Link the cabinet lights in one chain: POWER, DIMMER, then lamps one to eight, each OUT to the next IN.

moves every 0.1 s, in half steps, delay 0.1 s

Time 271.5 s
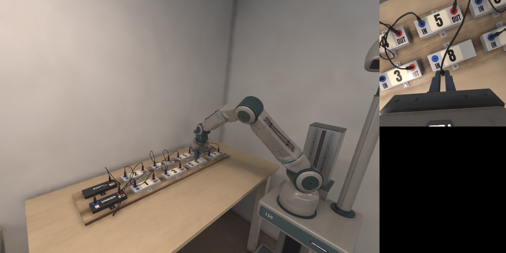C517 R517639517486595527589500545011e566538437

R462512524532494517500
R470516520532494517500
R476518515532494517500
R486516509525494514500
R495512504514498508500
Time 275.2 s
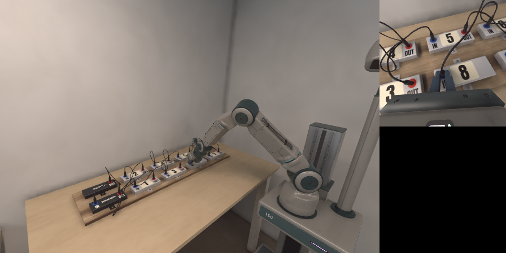C517 R509650522467577555586500551011e563542440

R500502500500500500515
hold
hold
hold
R502496497
R507482488
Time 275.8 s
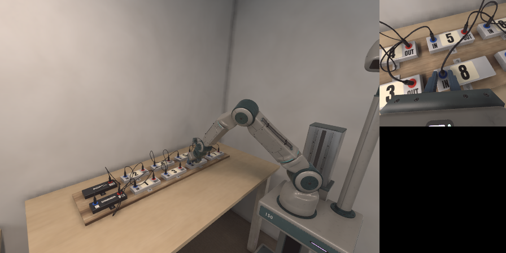C517 R509650522467577555586500551026e563542440

R514464478
R517450470
R521442468500502500500
R524440468
R530442467500500500535
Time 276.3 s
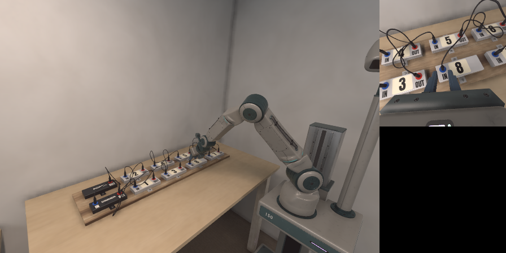C517 R513638516468577555586500551026e569535431

R535442466
R542444461
R550448453
R560454450
R564460448
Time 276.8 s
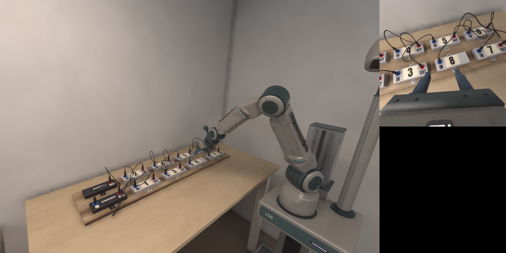C517 R524623505467577555586500551061e581525418

R556470455
R540484467
R522494484
R509498494
hold
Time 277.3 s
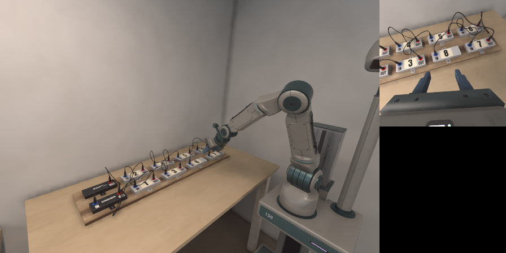C517 R535617497467577555586500551061e595519407

R500502500
hold
hold
hold
hold
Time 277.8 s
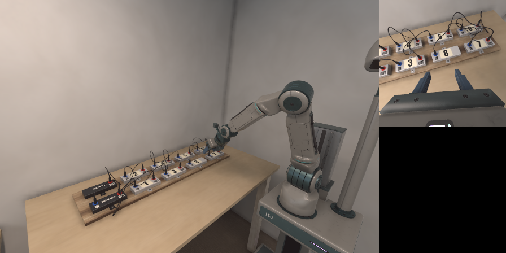C517 R535617497468577555586500551061e595519406

hold
hold
hold
hold
hold
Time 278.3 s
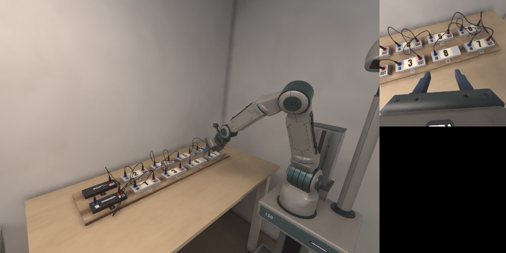C517 R535617497468577555586500551061e595519406

done
